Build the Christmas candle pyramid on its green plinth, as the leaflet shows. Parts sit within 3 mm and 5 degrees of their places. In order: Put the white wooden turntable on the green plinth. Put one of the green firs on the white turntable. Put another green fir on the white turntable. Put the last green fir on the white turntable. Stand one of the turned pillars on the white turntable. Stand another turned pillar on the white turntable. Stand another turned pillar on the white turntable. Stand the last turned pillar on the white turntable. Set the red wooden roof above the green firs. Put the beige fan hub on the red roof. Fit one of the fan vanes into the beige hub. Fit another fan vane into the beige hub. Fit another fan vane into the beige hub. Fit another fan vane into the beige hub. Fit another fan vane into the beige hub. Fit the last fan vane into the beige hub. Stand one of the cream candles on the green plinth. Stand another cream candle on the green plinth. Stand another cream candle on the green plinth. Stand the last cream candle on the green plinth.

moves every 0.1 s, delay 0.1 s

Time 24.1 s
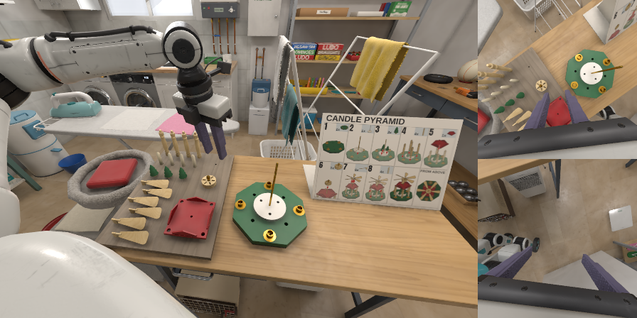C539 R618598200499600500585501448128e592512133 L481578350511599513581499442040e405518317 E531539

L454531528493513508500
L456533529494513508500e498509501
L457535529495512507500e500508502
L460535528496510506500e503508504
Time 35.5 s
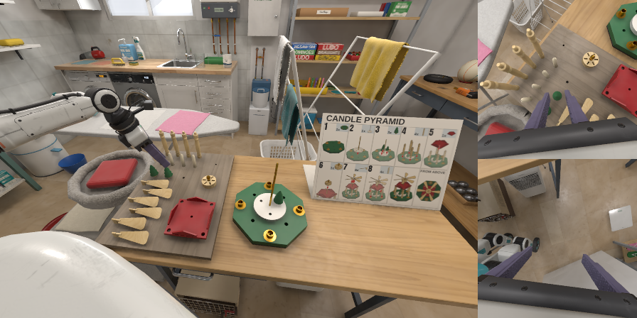C539 R618598200499600500585501448128e592512133 L430606373527594521561500421039e378544292 E531539

hold
hold
L500500500
L500501500
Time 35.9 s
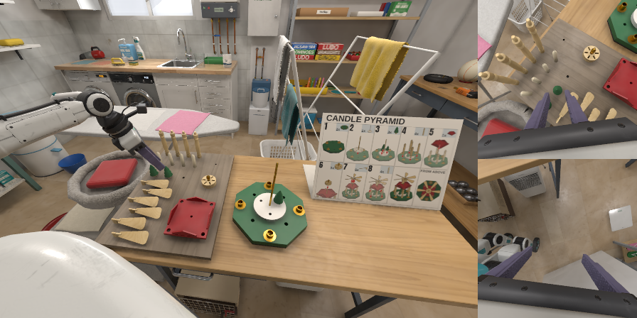C539 R618598200499600500585501448128e592512133 L427607372527594521561500421039e377545290 E531539

L502508502
L504515503
L506520505
L506522505
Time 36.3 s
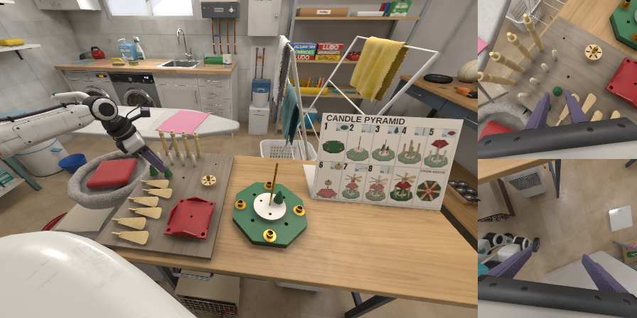C539 R618598200499600500585501448128e592512133 L429612373527594521561500421039e378544291 E531539

L506520505
L505517503
L503510502
hold
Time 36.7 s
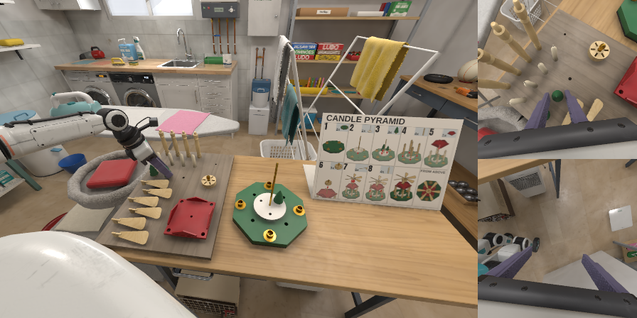C539 R618598200499600500585501448128e592512133 L431620374527594520561500421039e380543294 E531539

hold
L500499500500500500461
hold
hold
hold
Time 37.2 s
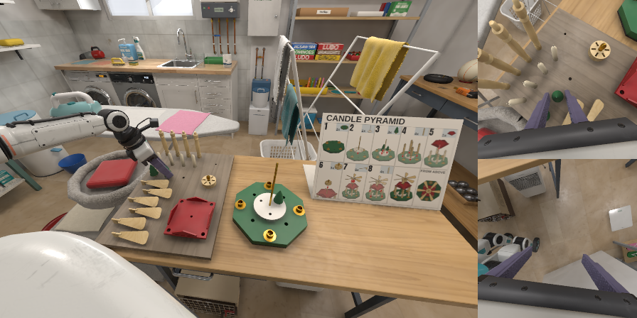C539 R618598200499600500585501448128e592512133 L431620375527594520561500421033e380543295 E531539

hold
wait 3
L500491500
L502482499
L512476494
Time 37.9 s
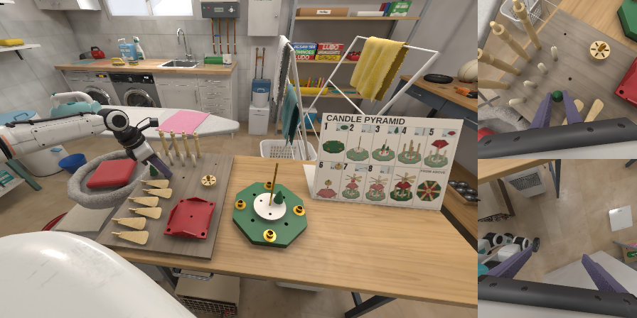C539 R618598200499600500585501448128e592512133 L431619375527594521561500421027e380543294 E531539

L524474488499501500500
L539476482499506500500
L552480478500511500500
L558485476500517500500
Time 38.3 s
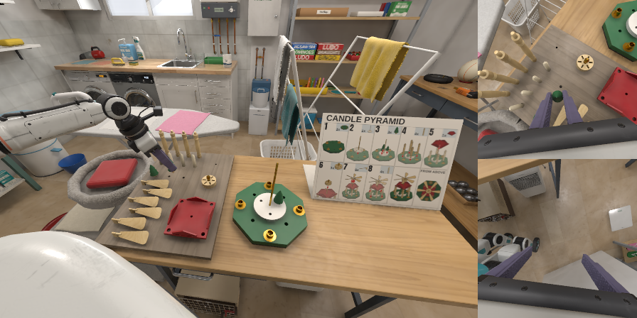C539 R618598200499600500585501448128e592512133 L441608370528594520558500418027e380542295 E531539

L560490475499522500500
L560495476499525499500e523484527
L561498476500527499500e528481530
L561500476500528499500
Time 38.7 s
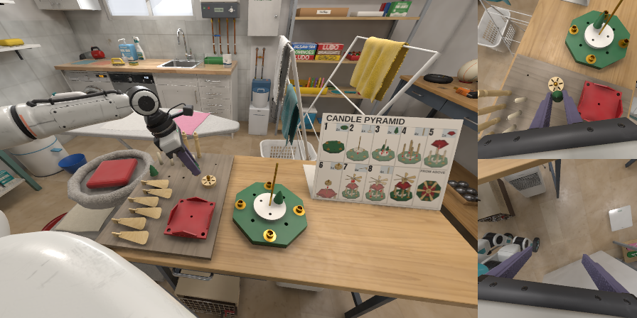C539 R618598200499600500585501448128e592512133 L467603359532594510530500405027e388537305 E531539

L560503476500528499500
L560506477500527499500
L559508479500525499500e548490529
L557510480500522499500e550492525
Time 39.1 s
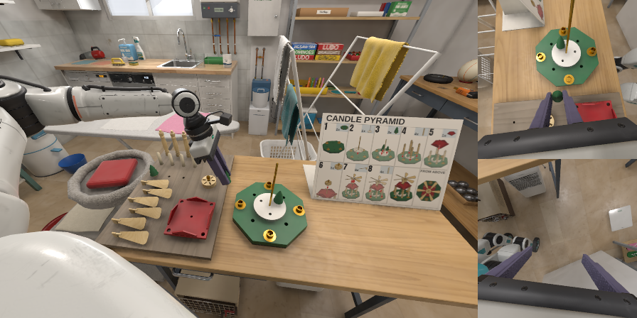C539 R618598200499600500585501448128e592512133 L494604349533594496488500401027e405530320 E531539

L552511482500518499500e547499520
L539510487501512499500e536502513
L526508492501506499500e523501507
L512504497500502499500
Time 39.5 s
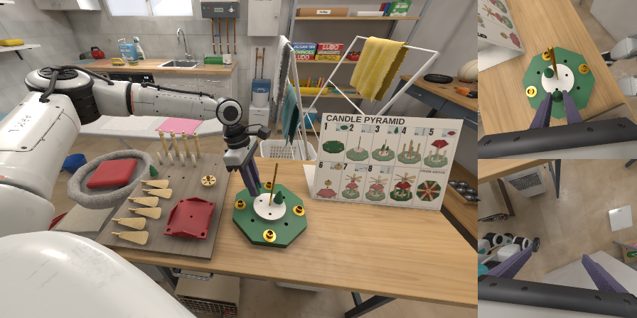C539 R618598200499600500585501448128e591512133 L516609341531594486461499408027e425529329 E531539

L503501500
hold
hold
L500501499
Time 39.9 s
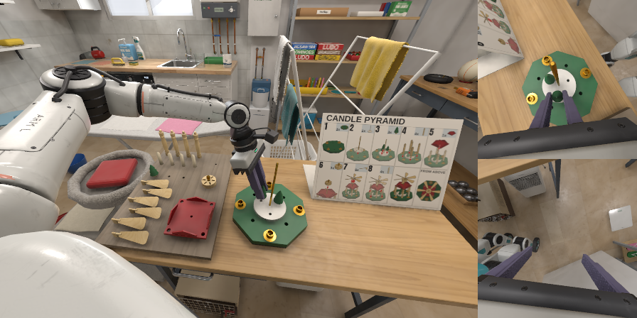C539 R618598200499600500585501448128e592512133 L519610340531594486459500409027e428529330 E531539

L500503499
L499505499
L499505500
L500505500
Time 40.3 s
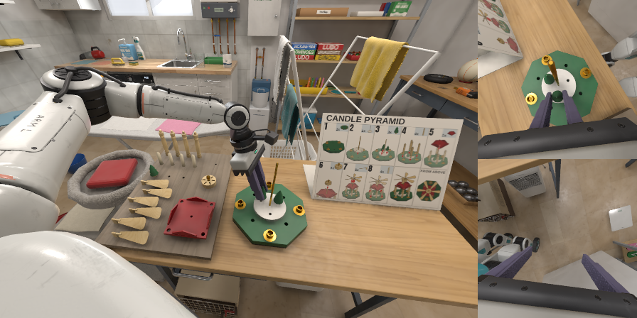C539 R618598200499600500585501448128e592512133 L519611340531594486459500409027e428529330 E531539

L500505500
L500506500
L500506500
L500504500
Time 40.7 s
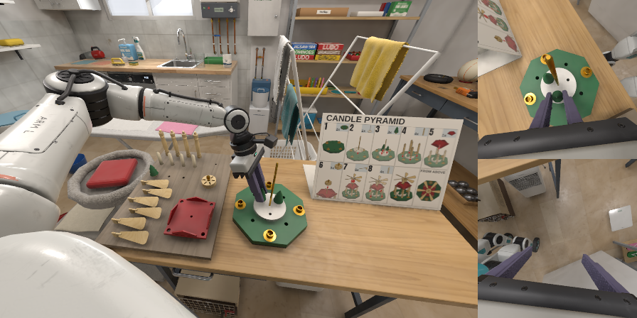C539 R618598200499600500585501448128e592512133 L519614340531594486459500409027e428530330 E531539

hold
hold
L500501500500500500512
hold
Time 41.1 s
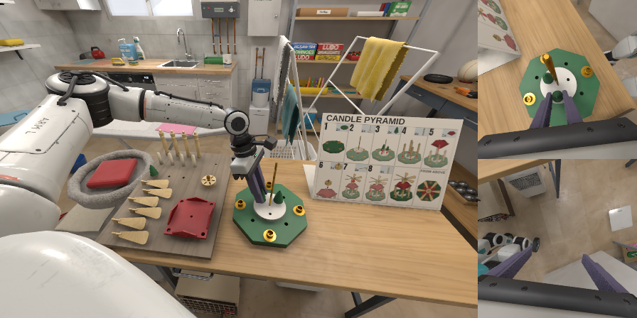C539 R618598200499600500585501448128e592512133 L519614340531594486459500409027e428531330 E531539

hold
hold
L500500500
hold
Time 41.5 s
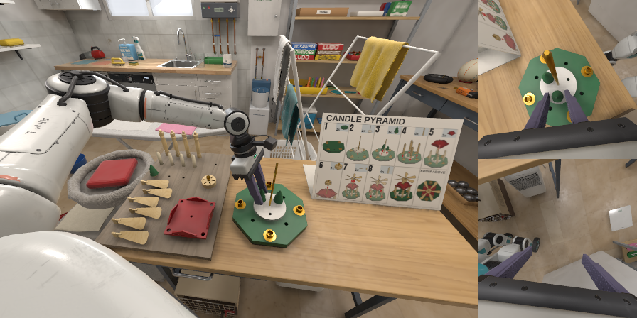C539 R618598200499600500585501448128e592512133 L519615340531594486459500409039e428531330 E531539

hold
hold
L497492501
L494483503
L493478503
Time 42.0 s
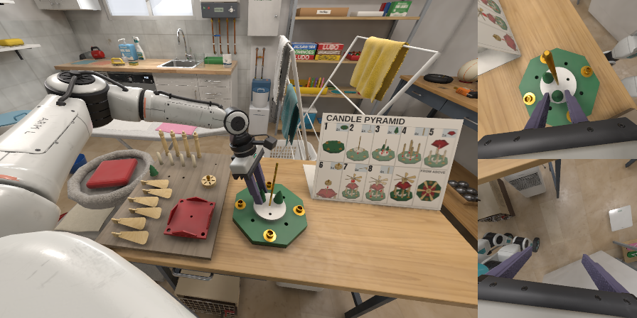C539 R618598200499600500585501448128e591512133 L519613340531594486459500409039e428531330 E531539

L492477503
L490477505500498500500e489489495
L486477506499495500500
L474476510499490501500
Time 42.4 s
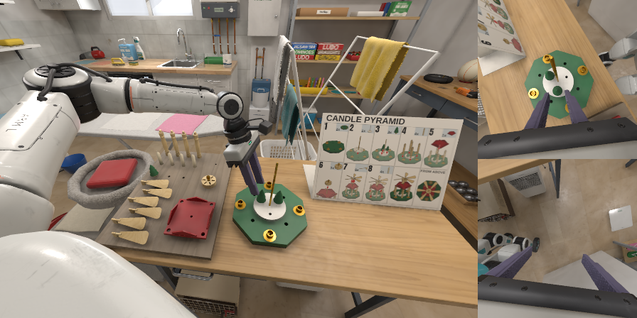C539 R618598200499600500585501448128e592512133 L515603342532594487461500408039e423527328 E531539

L462475514500484501500
L453478517500479500500
L448483518500477500500
L445489519500475500500
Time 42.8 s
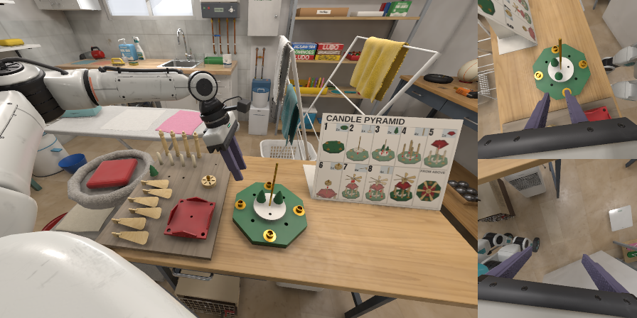C539 R618598200499600500585501448128e592512133 L500593347534594494483500402039e408526321 E531539

L443494519500473501500
L443499518500472501500
L443503518500472501500
L442507518499471501500
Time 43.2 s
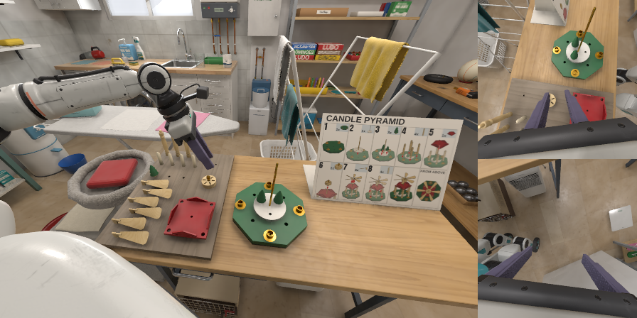C539 R618598200499600500585501448128e592512133 L475590355534594508523500403039e390534308 E531539

L442509518499471501500
L443512517500472501500
L443515516500473501500e486520474
L443517516500474501500e488520476
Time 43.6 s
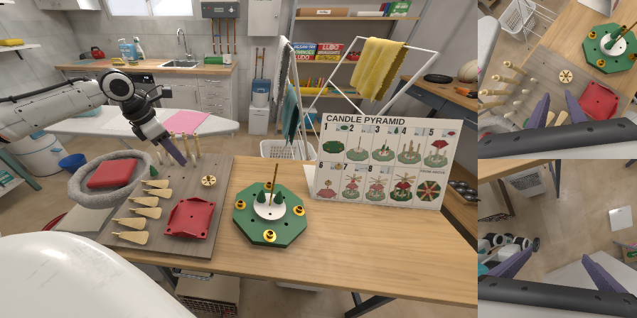C539 R618598200499600500585501448128e592512133 L449594363527594521562499422039e380542295 E531539

L444519516500476500500e491516479
L448521513500479501500e493511482
L454521511500483501500
L466516509501489501500
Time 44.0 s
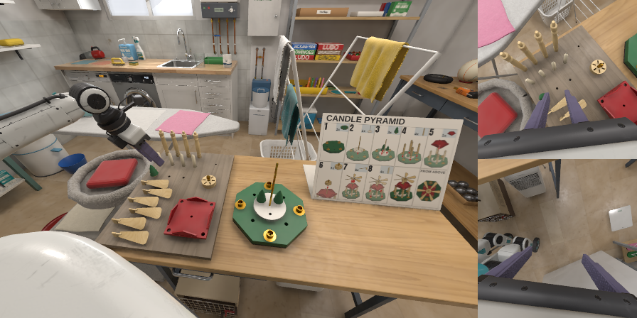C539 R619598200499600500585501448128e592512133 L425602370518594529586499449039e376549285 E531539

L477512506501494501500
L489506503
hold
L500500500
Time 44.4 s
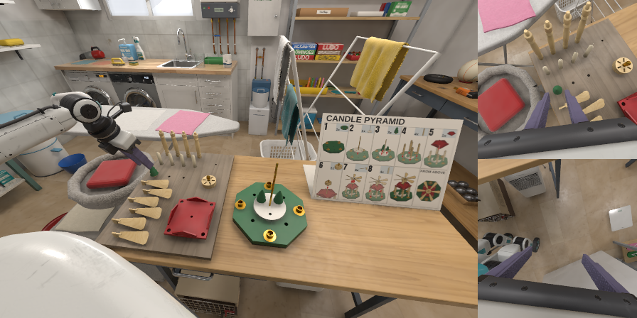C539 R618598200499600500585501448128e592512133 L414607372514594531591500459039e375550282 E531539

L500500500
L500501501
L502508503
L503515504
L503520506
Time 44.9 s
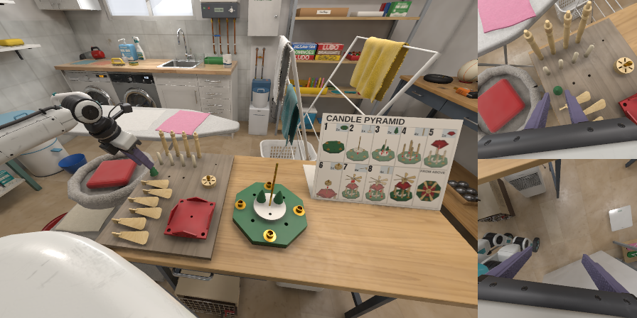C539 R618598200499600500585501448128e592512133 L414609373514594532591500459039e375550283 E531539

L503522507
L503520507
L502517506
L501510503
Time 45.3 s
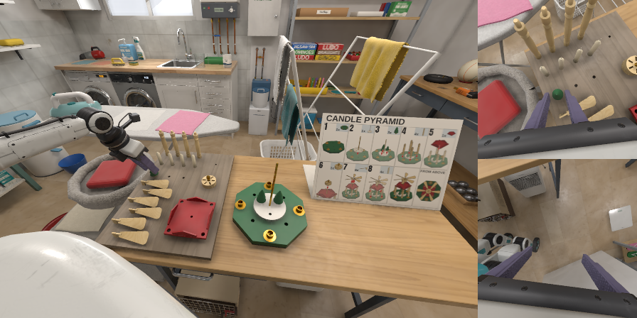C539 R618598200499600500585501448128e592512133 L415618376514594531591500459039e376548286 E531539

hold
hold
L500499500500500500461
hold
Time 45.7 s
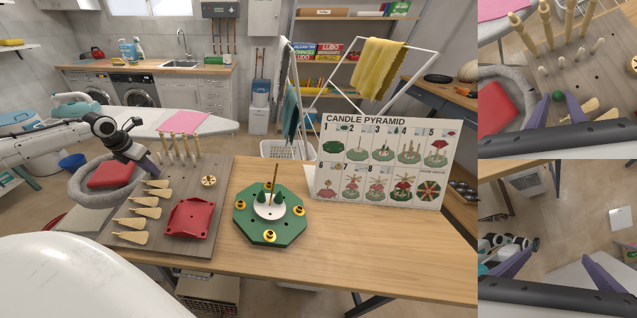C539 R618598200499600500585501448128e592512133 L416620376514594531591500459039e376547287 E531539

hold
hold
hold
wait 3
L500491500
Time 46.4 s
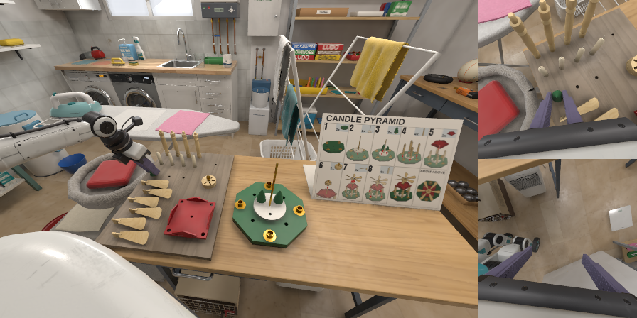C539 R618598200499600500585501448128e592512133 L416620377514594531591500459027e376547287 E531539

L502481499e499506496
L511475492e499507496
L522474485e499503497
L535476477499499500500
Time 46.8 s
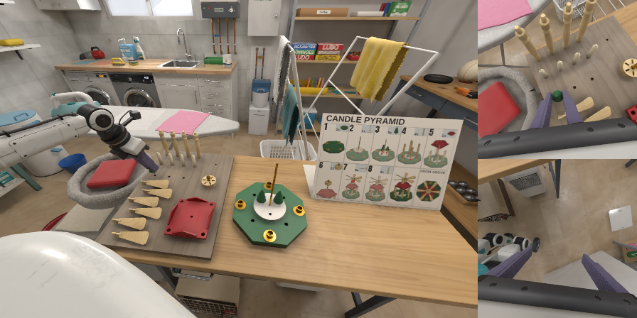C539 R618598200499600500585501448128e592512133 L418613375514594532591500459027e376549286 E531539

L545478472499498500500
L552483470499498500500
L554488470499498499500
L556492471499498499500
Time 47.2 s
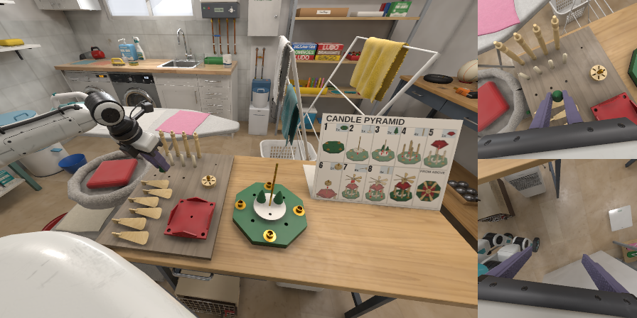C539 R618599200499600500585501448128e592512133 L436604364512594532592501462027e377547288 E531539

L557495471499498499500
L557498472499498499500
L558500474499498499500
L559502475499498499500e541470543
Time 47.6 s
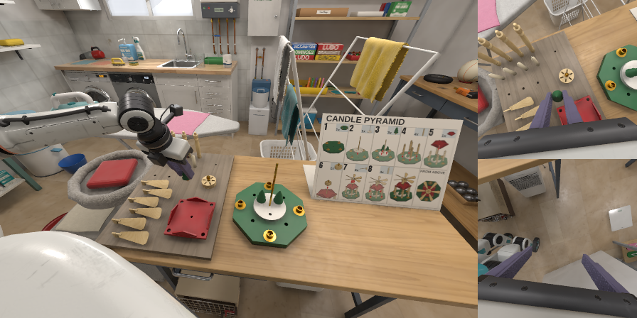C539 R618599200499600500585501448128e592512133 L461601351511594532594500465027e384539301 E531539

L559504476500498500500e550468543
L558505477500498499500e557471538
L558507477499499499500e563480534
L559509479e568485528
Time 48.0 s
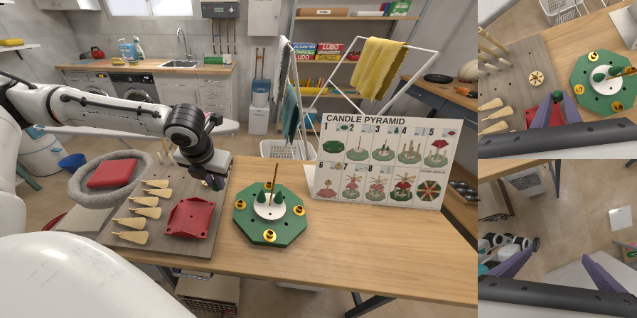C539 R618598200499600500585501448128e592512133 L487602341510594533595501469027e406525319 E531539

L559511480
L557511481
L553511483
L540510488
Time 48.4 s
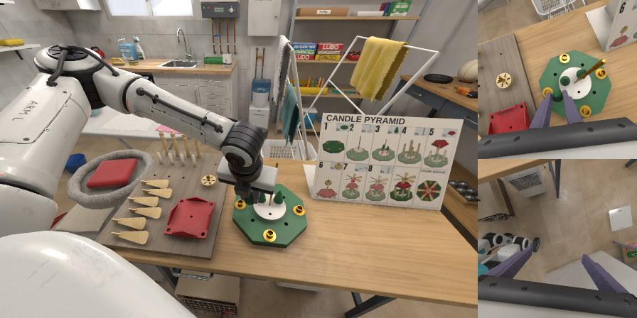C539 R618598200499600500585501448128e592512133 L512607332510594532595501469027e436521330 E531539

L526507493e529501500
L513503498
hold
L500500500
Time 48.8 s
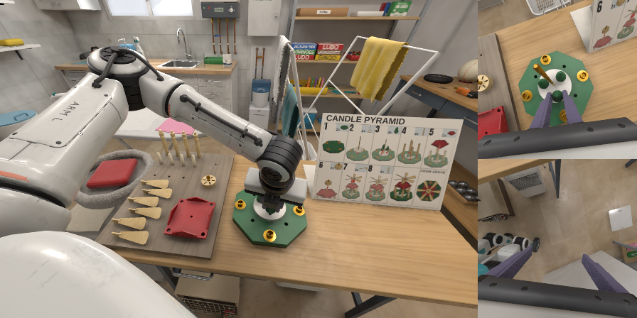C539 R618598200499600500585501448128e592512133 L525610328510594532595500469027e451522330 E531539

L500500500
hold
L500502501501500500500
L500504501
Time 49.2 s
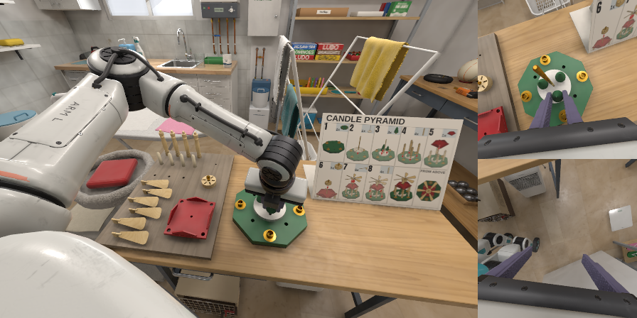C539 R618598200499600500585501448128e592512133 L525610328511594532595500469027e451522330 E531539

L499505500501500500500
L500505500
L500506500
L500505501
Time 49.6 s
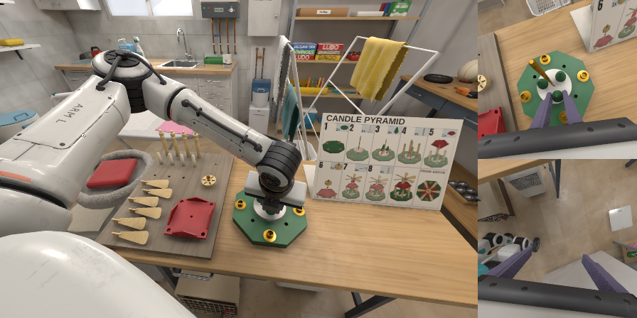C539 R618598200499600500585501448128e592512133 L525612328511594533595500469027e451523331 E531539

L500505501
L500505500
hold
L500501500
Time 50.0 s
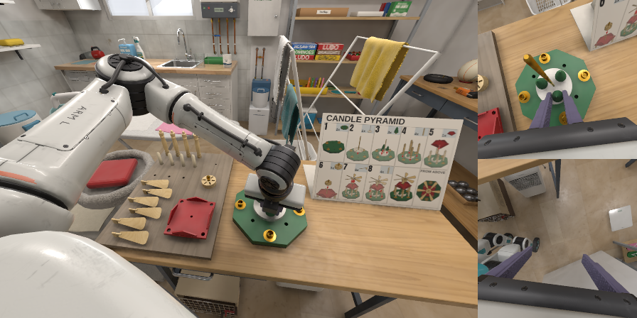C539 R618598200499600500585501448128e592512133 L525614328511594533595500469027e452525331 E531539

hold
hold
L500501500500500500512
hold
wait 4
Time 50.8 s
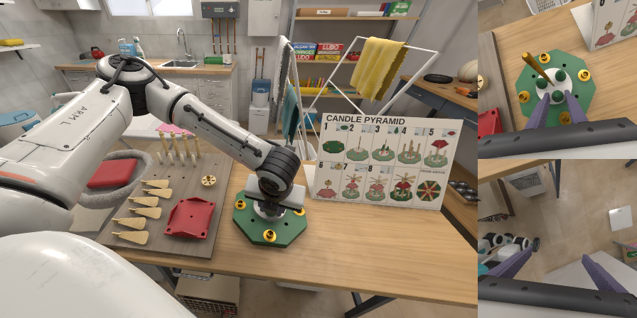C539 R618598200499600500585501448128e592512133 L525615328511594533595500469039e452525331 E531539

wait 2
L499491497
L498483494
L497479493
L497477493
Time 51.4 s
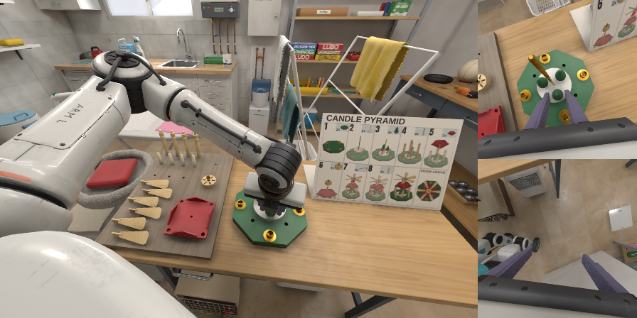C539 R618598200499600500585501448128e592512133 L524611327511594533595500469039e451523331 E531539

L495477494
L491478498e489485496
L481478508
L470477519500501500492
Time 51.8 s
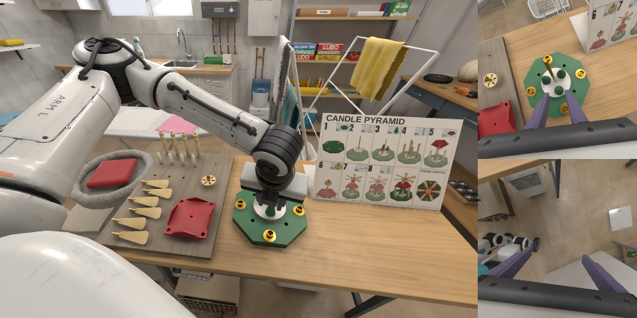C539 R618598200499600500585501448128e592512133 L522601325511594534595500469039e447517329 E531539

L462478529
L458481536499501501500
L458485539500502501500
L459488541e452510484
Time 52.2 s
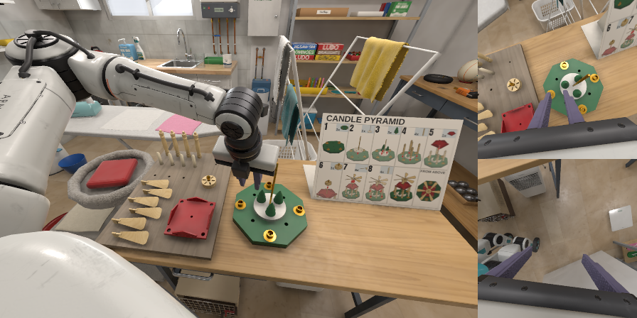C539 R618598200499600500585501448128e592512133 L506592336512594533594500467031e425517326 E531539

L459489543500501500500e459511483
L460491544500502501500e465512484
L461494545500502501500e473511486
L462495546500502501500
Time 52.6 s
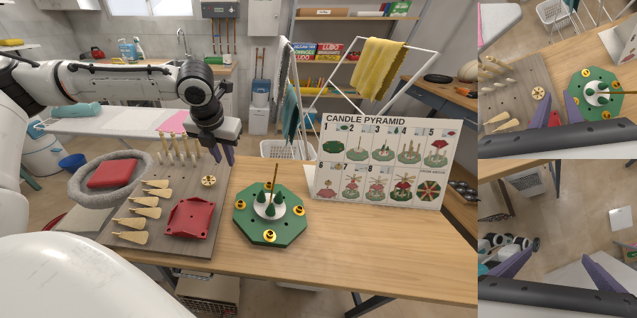C539 R618598200499600500585501448128e592512133 L488587355513594532593499464031e406523319 E531539

L463496546
L463499547501501501500
L464501549501502501500
L466502549
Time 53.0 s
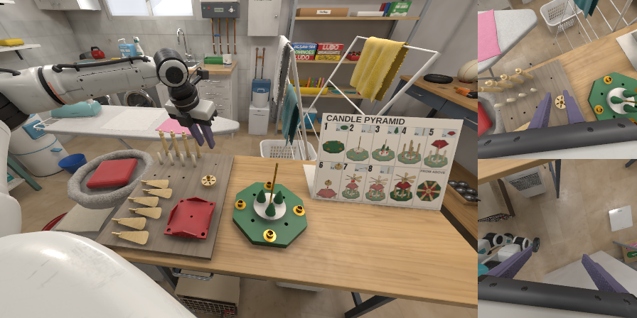C539 R618598200499600500585501448128e592512133 L472585375513594531592499462031e399527315 E531539

L469503547501501500500e505500504
L473504543501501500500e509496506
L480504533
L488503523
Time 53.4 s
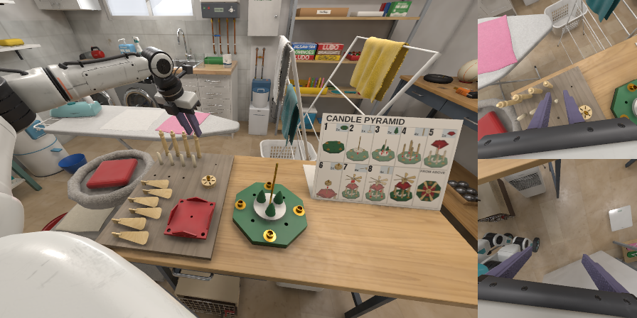C539 R618598200499600500585501448128e592512133 L457587395514594530592499460031e401528316 E531539

L496502512
hold
hold
hold
